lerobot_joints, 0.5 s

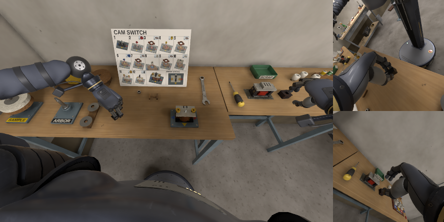R joints 100 94 -105 131 26 -41 51, 518 -380 1062, 54 -19 -82, 83 25 50, 30, tips 15 24 125, 24 69 125, 6 69 125, -10 40 66, -21 39 60. L joints 99 83 -111 116 123 -75 -88, 340 313 941, 0 0 -100, 38 92 0, 10, tips 15 -35 124, 23 -60 125, 6 -60 125, -10 -41 58, -21 -40 52. Torso joints 696. Head 14 56. Camera 119 17 1395, 54 13 -83, 24 -97 0
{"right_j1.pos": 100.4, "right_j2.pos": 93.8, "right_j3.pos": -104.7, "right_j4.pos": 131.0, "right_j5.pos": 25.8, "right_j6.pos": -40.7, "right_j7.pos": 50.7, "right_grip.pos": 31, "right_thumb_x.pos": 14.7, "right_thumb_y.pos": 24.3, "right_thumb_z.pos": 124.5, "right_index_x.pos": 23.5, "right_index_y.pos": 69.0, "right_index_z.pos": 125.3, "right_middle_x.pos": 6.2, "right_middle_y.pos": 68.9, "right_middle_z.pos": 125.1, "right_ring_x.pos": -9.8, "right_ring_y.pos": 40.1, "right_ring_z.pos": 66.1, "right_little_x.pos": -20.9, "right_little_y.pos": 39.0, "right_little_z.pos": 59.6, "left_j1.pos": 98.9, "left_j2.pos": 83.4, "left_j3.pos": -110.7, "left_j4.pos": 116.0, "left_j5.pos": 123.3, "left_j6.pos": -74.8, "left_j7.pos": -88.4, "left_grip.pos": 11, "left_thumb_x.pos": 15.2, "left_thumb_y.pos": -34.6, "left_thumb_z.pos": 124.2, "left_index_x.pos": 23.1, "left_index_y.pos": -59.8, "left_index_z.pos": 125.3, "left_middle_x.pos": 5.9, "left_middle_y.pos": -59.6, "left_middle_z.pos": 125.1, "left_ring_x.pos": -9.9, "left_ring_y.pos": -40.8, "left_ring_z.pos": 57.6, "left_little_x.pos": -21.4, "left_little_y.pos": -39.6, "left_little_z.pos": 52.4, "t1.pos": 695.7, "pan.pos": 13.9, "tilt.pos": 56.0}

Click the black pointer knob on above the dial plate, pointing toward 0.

{"right_j1.pos": 100.5, "right_j2.pos": 93.8, "right_j3.pos": -104.6, "right_j4.pos": 131.0, "right_j5.pos": 26.0, "right_j6.pos": -40.7, "right_j7.pos": 50.4, "right_grip.pos": 31, "right_thumb_x.pos": 14.4, "right_thumb_y.pos": 24.3, "right_thumb_z.pos": 124.5, "right_index_x.pos": 23.8, "right_index_y.pos": 68.3, "right_index_z.pos": 125.4, "right_middle_x.pos": 6.2, "right_middle_y.pos": 68.9, "right_middle_z.pos": 125.2, "right_ring_x.pos": -9.9, "right_ring_y.pos": 40.2, "right_ring_z.pos": 66.0, "right_little_x.pos": -20.7, "right_little_y.pos": 39.5, "right_little_z.pos": 59.5, "left_j1.pos": 106.7, "left_j2.pos": 68.8, "left_j3.pos": -109.1, "left_j4.pos": 122.0, "left_j5.pos": 123.4, "left_j6.pos": -60.0, "left_j7.pos": -55.9, "left_grip.pos": 0, "left_thumb_x.pos": 17.7, "left_thumb_y.pos": -61.2, "left_thumb_z.pos": 113.1, "left_index_x.pos": 21.0, "left_index_y.pos": -45.3, "left_index_z.pos": 119.5, "left_middle_x.pos": 5.3, "left_middle_y.pos": -47.2, "left_middle_z.pos": 119.0, "left_ring_x.pos": -9.9, "left_ring_y.pos": -42.5, "left_ring_z.pos": 55.8, "left_little_x.pos": -21.5, "left_little_y.pos": -41.0, "left_little_z.pos": 51.2, "t1.pos": 694.8, "pan.pos": 13.8, "tilt.pos": 56.0}
